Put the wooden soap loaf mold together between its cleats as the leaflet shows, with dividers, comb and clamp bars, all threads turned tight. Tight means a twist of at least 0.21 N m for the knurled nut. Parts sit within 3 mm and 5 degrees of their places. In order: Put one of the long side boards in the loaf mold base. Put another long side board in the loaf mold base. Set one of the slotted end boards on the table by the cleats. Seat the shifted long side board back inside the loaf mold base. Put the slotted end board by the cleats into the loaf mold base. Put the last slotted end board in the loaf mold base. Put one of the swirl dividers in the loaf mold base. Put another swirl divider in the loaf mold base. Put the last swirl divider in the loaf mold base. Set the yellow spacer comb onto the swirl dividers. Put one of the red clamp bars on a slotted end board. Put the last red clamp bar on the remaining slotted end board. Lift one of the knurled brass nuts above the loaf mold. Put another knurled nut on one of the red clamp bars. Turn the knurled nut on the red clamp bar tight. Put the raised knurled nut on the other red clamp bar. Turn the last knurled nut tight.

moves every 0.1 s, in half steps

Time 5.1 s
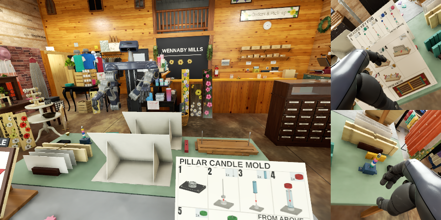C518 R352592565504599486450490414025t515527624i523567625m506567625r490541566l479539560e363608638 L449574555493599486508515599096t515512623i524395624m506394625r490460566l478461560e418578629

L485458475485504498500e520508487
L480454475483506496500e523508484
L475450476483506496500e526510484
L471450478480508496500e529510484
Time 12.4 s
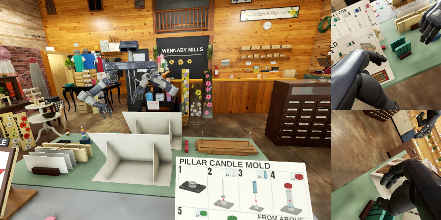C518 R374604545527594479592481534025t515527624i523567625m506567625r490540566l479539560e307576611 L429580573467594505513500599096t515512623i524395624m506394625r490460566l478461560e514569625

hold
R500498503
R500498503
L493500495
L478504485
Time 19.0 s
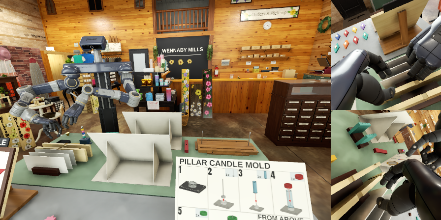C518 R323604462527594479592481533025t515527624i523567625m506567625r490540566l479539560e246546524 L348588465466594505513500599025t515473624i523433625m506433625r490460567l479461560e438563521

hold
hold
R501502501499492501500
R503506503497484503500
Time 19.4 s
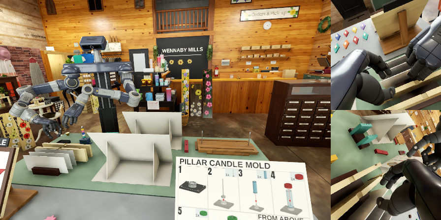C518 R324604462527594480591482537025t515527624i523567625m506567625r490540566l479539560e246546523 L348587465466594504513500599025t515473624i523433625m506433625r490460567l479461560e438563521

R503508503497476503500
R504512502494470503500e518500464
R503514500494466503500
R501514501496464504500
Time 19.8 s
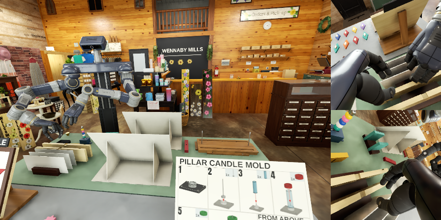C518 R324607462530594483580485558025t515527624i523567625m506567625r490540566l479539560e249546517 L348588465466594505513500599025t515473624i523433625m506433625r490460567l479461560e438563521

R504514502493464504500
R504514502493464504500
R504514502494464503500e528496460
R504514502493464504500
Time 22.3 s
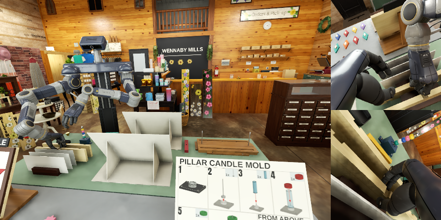C518 R325628463534594496513500599025t515527624i523567625m506567625r490540566l479539560e269552496 L348587465466594504513500599025t515473624i523433625m506433625r490460567l479461560e438563521

hold
hold
Rt500505500i500495500m500495500
hold
Ri500494500m500495500
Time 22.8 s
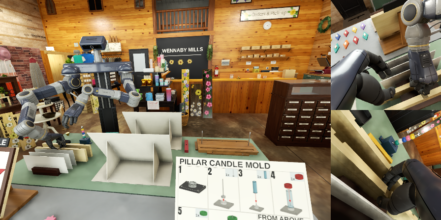C518 R325628463534594496513500599019t515530624i523563626m506564625r490540566l479539560e269552496 L348588465466594505513500599025t515473624i523433625m506433625r490460567l479461560e438563521

Rt500504500i500494500m500495500
Rt500504500i500494500m500495500
Rt500499500i500499500m500495500
Rt500503499i500498499m500499499
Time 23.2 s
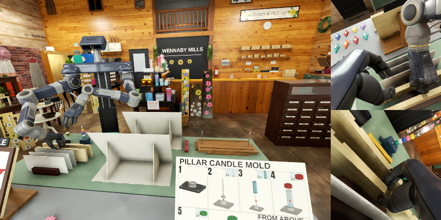C518 R325628463534594496513500599013t515531625i524559626m506559626r490540566l479539560e269552496 L348588465466594504513500599025t515473624i523433625m506433625r490460567l479461560e438563521

Rt501508497i499496498m500498498r500500498l500500498
Rt501513496i499495498m500498498r500500497
Rt501511497m500497498l501500497
Ri499494498m500496498r500500497l501501497
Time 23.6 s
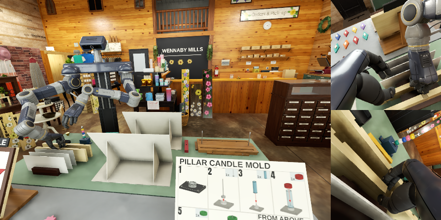C518 R325628463534594496513500599012t515533624i524559626m506560625r490540563l479539557e269552496 L348588465466594505513500599025t515473624i523433625m506433625r490460567l479461560e438563521

Rt501509498r500500497
Rl501500498
Rr500500497l500500498
hold
Rr500501497l500500498e503514503
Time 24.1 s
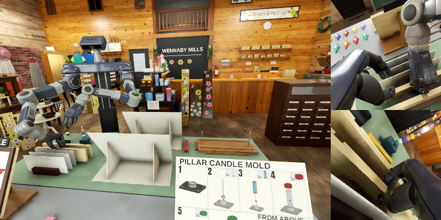C518 R325628463534594496513500599012t515532624i524559625m506560625r490540559l479540554e269552496 L348588465466594505513500599025t515473624i523433625m506433625r490460567l479461560e438563521

Re502534511
Rr500501498l500501498e505550517
Re509554519
Re513552518
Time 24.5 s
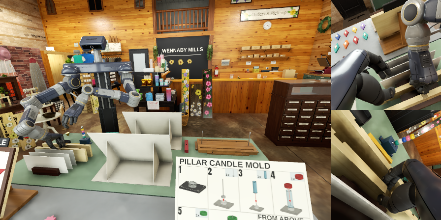C518 R325628463534594496513500599012t515532624i524559625m506560625r490541557l478541552e270561500 L348587465466594505513500599025t515473624i523433625m506433625r490460567l479461560e438563521

Rr499501499l500501499e518550516
Re519548515
Re524546514
Re526542514
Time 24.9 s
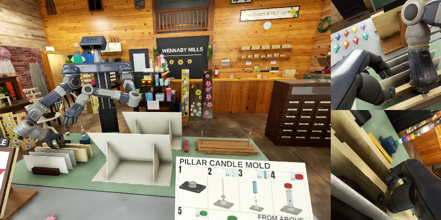C518 R325628463534594496513500599012t515532624i524559625m506560625r490542556l478542551e273572504 L348588465466594505513500599025t515473624i523433625m506433625r490460567l479461560e438563521

hold
hold
R501496501
R501478501
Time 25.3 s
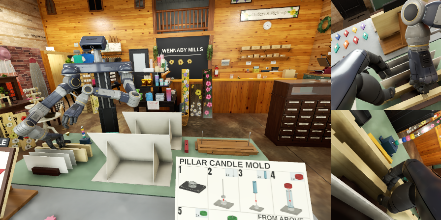C518 R325628463534594496513500599012t515532624i524559625m506560625r490542556l478542551e275575505 L348588465466594505513500599025t515473624i523433625m506433625r490460567l479461560e438563521

R501456504e485472489
R501434504500502500500e471450483
R498418504e470440482
R495414507500504500500e467436487
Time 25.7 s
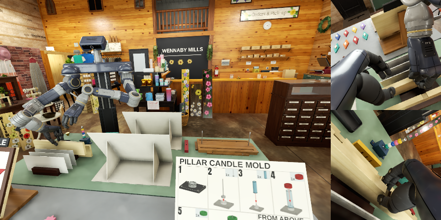C518 R325616463534594495514500599012t515532624i524559625m506560625r490542556l478542551e270566503 L348588465466594505513500599025t515473624i523433625m506433625r490460567l479461560e438563521

R491422511500510500500e462436497
R481438520500518500500e451444518
R469452531500528500500e445464540
R460462537501534499500e445486559
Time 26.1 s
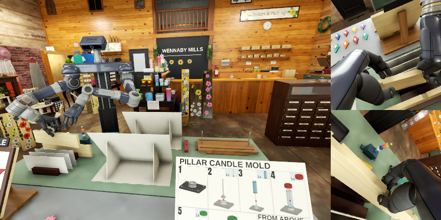C518 R320601468532594490530500595012t515532624i524559625m506560625r490542556l478542551e259555507 L348588465466594505513500599025t515473624i523433625m506433625r490460567l479461560e438563521

R459466538500536497500e451500567
R460468537499538499500e456504570
R462468535500538500500e462502571
R462468532500538500500e467500571
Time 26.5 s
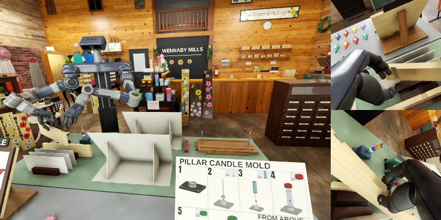C518 R310595475528594481556500583012t515532624i524559625m506559625r490542556l478542551e248555523 L347587465466594505513500599025t515473624i523433625m506433625r490460567l479461560e438563521

R463468531500538500500e473500571
R466468528500538500500e479500566
R468468527501538499500e482498566
R468468524500538500500e486496562
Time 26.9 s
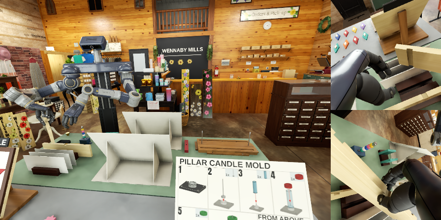C518 R302588480522594474578500563012t515532624i524559625m506559625r490542556l478542551e243555539 L348588465466594505513500599025t515473624i523433625m506433625r490460567l479461560e438563521

R469468520500538500500e493506558
R472470517500538500500
R474470513500538500500
R476468509500538500500
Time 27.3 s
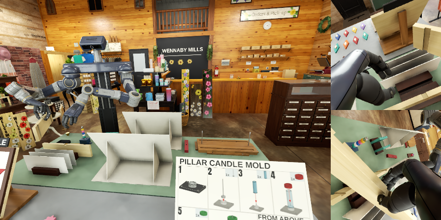C518 R295582482513594468593500537012t515532624i524559625m506560625r490542556l478542551e242556552 L348588465466594505513500599025t515473624i523433625m506433625r490460567l479461560e438563521

R479468506500536500500
R481468504500536500500e503510527
R484468501500538500500e514538512
R487468495500538500500e514540501
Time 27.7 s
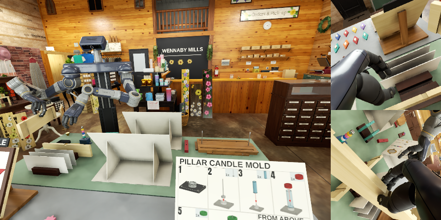C518 R291575482504594466600500509012t515532624i524559625m506559625r490542556l478542551e243559558 L348587465466594505513500599025t515473624i523433625m506433625r490460567l479461560e438563521

R488470490500538500500e510526496
R491470487499538501500t500510497m500497499r500501499e509522486
R494468484499538501500e509524478
R495468480500538500500e510522466
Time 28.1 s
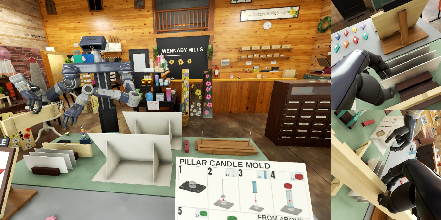C518 R288569478493594467598500480012t515532624i524559625m507560625r490543556l478542551e245565556 L348588465466594505513500599025t515473624i523433625m506433625r490460567l479461560e438563521

R497468476500538500500e509516459 L500500503
R501468472500538500500e500498462 L493512507
R503468468499538501500e497490459 L482528513
R504468466499538501500e498488453 L471546519
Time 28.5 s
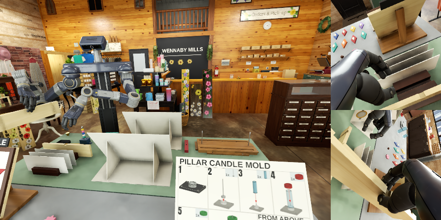C518 R287563471484594470588500453012t515532624i524559625m507560625r490543556l478542551e246566547 L345592466466594505513500599025t515473624i523433625m506433625r490460567l479461560e437565521

R506468465500538500500e496478452 L461558522
R507468461500538500500e492464456 L456566527
R509466456499538501500e491454454 L456568527
R510468455499538501500e493452452 L458568525
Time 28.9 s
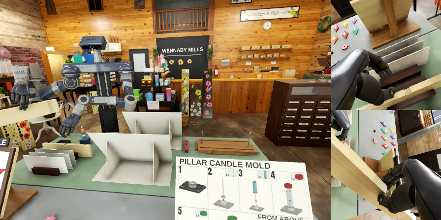C518 R288557461476594476571501429012t515532624i524559625m507560625r490543556l478542551e245558537 L335607471466594505513500599025t515473624i523433625m506433625r490460567l479461560e430571522

R510468452499538501500e498448448 L459562524
R512468451500538500500e499436449 L468550521
R513468450500538500500e505436446 L478536515
R513468452499538501500e511442447 L490516509
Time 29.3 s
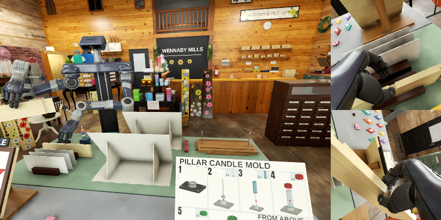C518 R290550450470594485547501412012t515532624i524559625m507560625r490543556l478542551e245545525 L328617474466594505513500599025t515473624i523433625m506433625r490460567l479461560e425575524

R513470455497536500500
R511474462497528500500 L501498504
R508480473499520501500
R503488489
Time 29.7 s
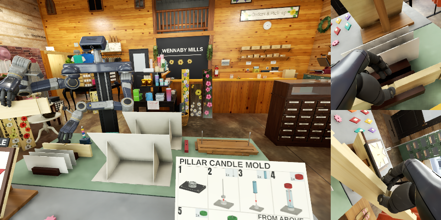C518 R292546442467594490530500404012t515532624i524559625m507560625r490543556l478542551e249537516 L328617474466594505513500599025t515473624i523433625m506433625r490460567l479461560e424576524

R503494500500502500500
hold
hold
hold
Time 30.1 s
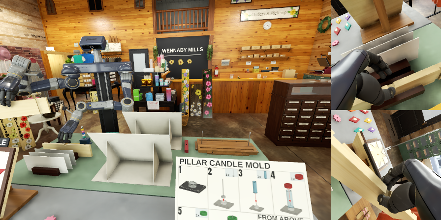C518 R292546442467594490529500404012t515532624i524559625m507560625r490543556l478542551e249536515 L328617475466594504513500599025t515473624i523433625m506433625r490460567l479461560e424576524

hold
L501510501
Rt502510497i500495499m499496499 L501520501
L501528504
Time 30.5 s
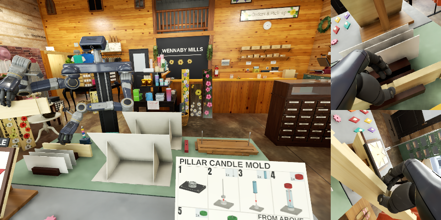C518 R292546442467594490530500404012t515533624i524559626m506560625r490543556l478542551e249536515 L328620474466594505513500599025t515473624i523433625m506433625r490460567l479461560e424577525

L503530503
L503530503
L500526503
L500522503
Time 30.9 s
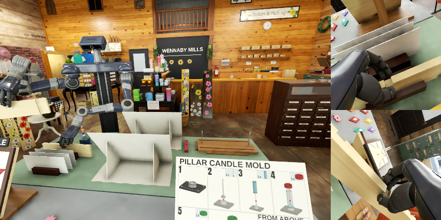C518 R292546442467594490530500404012t516533624i525559626m506560626r490543556l478542551e249536515 L328627474466594505513500599025t515473624i523433625m506433625r490460567l479461560e423579527

L501514504
L503506503
hold
hold
Lt500495500i500503500m500504500
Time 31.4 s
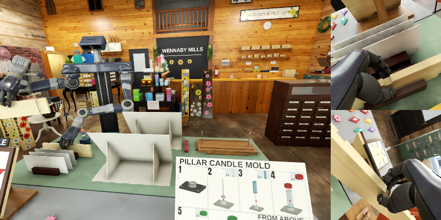C518 R292546442467594490530500404012t516533624i525559626m506560626r490543556l478542551e249536515 L328628474466594505513500599025t515473624i523433625m506433625r490460567l479461560e423580528

Lm500505500
Lt500495500i500504500
Lt500495500i500504500m500505500
Rt499509497i498494498 Li500504500m500505500
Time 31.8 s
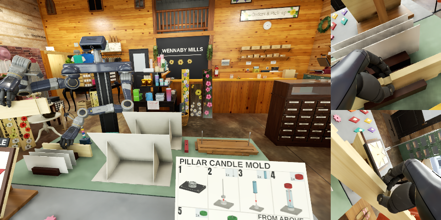C518 R292546442467594490530500404012t516533624i525559626m506560626r490543556l478542551e249536515 L328628474466594505513500599014t515468625i523438625m506439626r490460567l479461560e423580528

Lt500501500i500504500m500505500
Li500504500m500500499
Li500504500
Lt500497499i500499500m500502499
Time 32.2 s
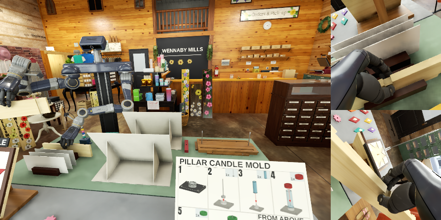C518 R292546442467594490530500404012t515533624i524559626m506560626r490543556l478542551e249536515 L328628474466594504513500599014t515470625i524441626m506440625r490460567l479461560e423580528

Lt500492498i500501499m500504499r500500499l500500499
Lt501488497i499503499m500506499r500500497l500500497
Lt501488497i499505498m500506498l501500497
Lr500500497
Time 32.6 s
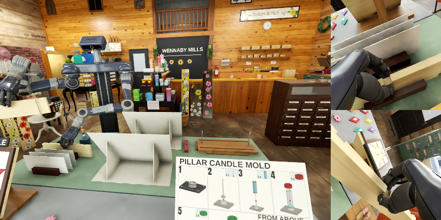C518 R292546442467594490530500404012t515533624i524559626m506560626r490543556l478542551e249536515 L328628474466594504513500599012t515468624i523441625m506441625r490460564l479461557e423580528

Lr500500497l501499497
hold
Lr500500497
Lr500500497l500500498
L500496503
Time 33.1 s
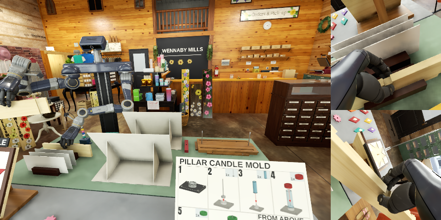C518 R292546442467594490530500404012t515533624i524559626m506560626r490543556l478542551e249536515 L328628474466594505513500599012t515468624i523441625m506441625r490460560l479460554e423580528

L503480503r500499497l500500498e502488490
L503458503e505480485
L507436502m500506497r500499498l500499498e506476483
L513424502e511476485
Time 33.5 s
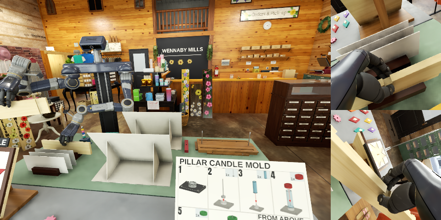C518 R292546442467594490530501404012t515533624i524559626m506560626r490543556l478542551e249536515 L328623474466594505513500599012t515468624i523441625m506441625r490459558l479460553e424577525

L533428500500496500500r500499499e526480490
L557440499500494500500e541486500
L581454496500492500500e558494512
L596464495500492500500i500504499r499499499l500499499e567498523
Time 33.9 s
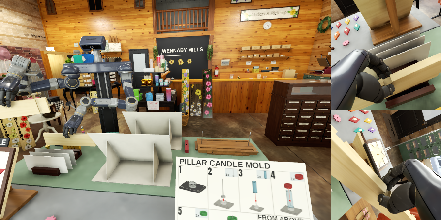C518 R292546442467594490529500404012t515533624i524559626m506560626r490543556l478542551e249536515 L340608473466594503509500600012t515468624i523441625m507441625r490458557l478459551e433574526

L602472496500492500500e571500530
R501496504 L604472494500490500500e569498534
L605472496500490500500e566498537
L605470496500490500500e564496539
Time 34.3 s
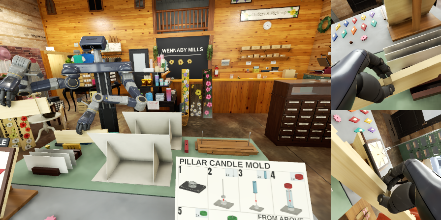C518 R292546442467594490530500404012t515533624i524559626m506560626r490543556l478542551e249536515 L362602472465594500501501600012t515468624i524441625m507441625r490458556l478458551e449575534

L605470496500490500500e558494542
L606470494500490500500e553492543
L606472494500490500500e551490543
L605472496500490500500e545488543
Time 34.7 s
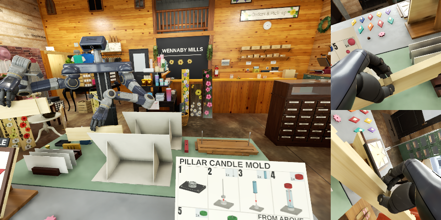C518 R292546442467594490530500404012t515533624i524559626m506560626r490543556l478542551e249536515 L386596470466594497493501600012t515468624i524441625m507441625r490458556l478458551e462574544

L604472494501490499500e542486543
L604470494500490500500e538486541
L605470496500490500500e535486541
L605470496500490500500e532486538
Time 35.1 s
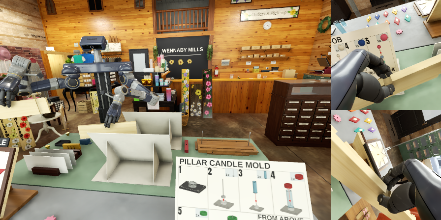C518 R292546442467594490530501404012t515533624i524559626m506560626r490543556l478542551e249536515 L408590468466594495486500599012t515468624i524441625m507441625r490458556l478458551e470571554

L605472496500490500500e528482534
L605472496500490500500e524482532
L604470494500490500500e520482528
L604470494500490500500e519482523
